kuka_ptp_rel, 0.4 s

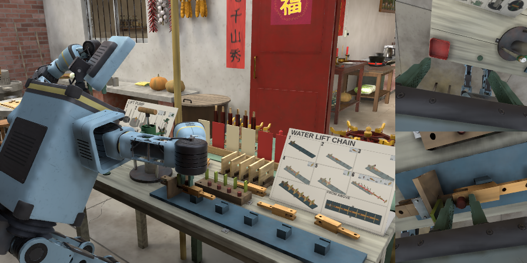R joints 129 87 -101 138 88 -87 51, 343 -363 68, 0 0 -100, 1 -100 0, 29. L joints 160 54 -83 109 -55 116 -115, 389 270 368, 0 0 -100, 0 -100 0, 110. Torso joints 323. Base. Camera -575 -1212 648, 73 62 -29, 65 -76 -2

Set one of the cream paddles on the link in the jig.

R: PTP_REL {A1 7.37, A2 -6.39, A3 -1.13, A4 -7.16, A5 5.87, A6 -3.11, A7 -1.02}
L: PTP_REL {A1 -0.07, A2 0.10, A3 -0.29, A4 0.09, A5 -0.13, A6 -0.23, A7 -0.17}
SET_torso({t1 1.3})
